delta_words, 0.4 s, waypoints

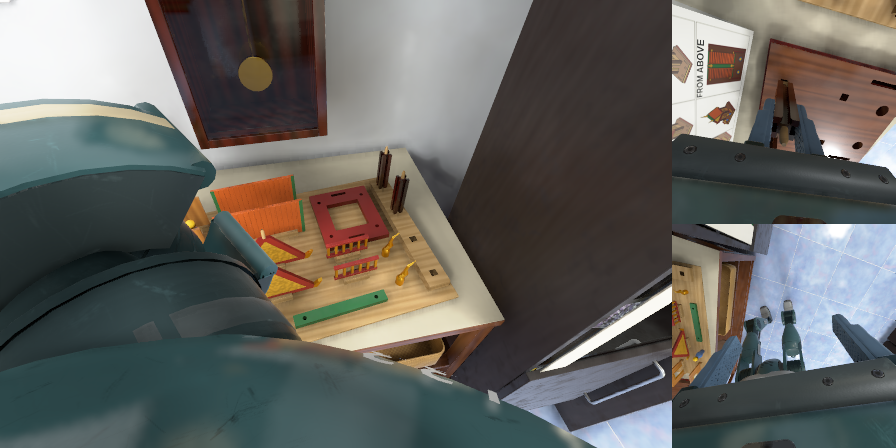R 375 175 29, 0 100 0, 66 0 -75, 110. L -535 490 416, 0 100 0, 29 0 -96, 24. Base. Head 49 49. Camera 630, 0 75 66, 100 0 0

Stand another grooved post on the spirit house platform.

R right 0 L down 11 tipaway 0 close 23
